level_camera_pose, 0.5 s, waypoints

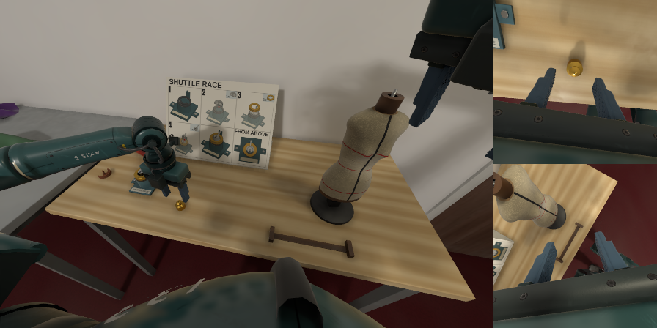R 214 97 157, 36 91 21, 50 0 -86, 57. L -205 423 324, 0 100 0, 95 0 -32, 55. Base. Head 11 43. Camera 486, 0 68 73, 100 0 0
R554524289536591521550500414057 L449606331500600500595500468055 B500500500 E500500

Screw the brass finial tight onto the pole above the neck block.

L449618330
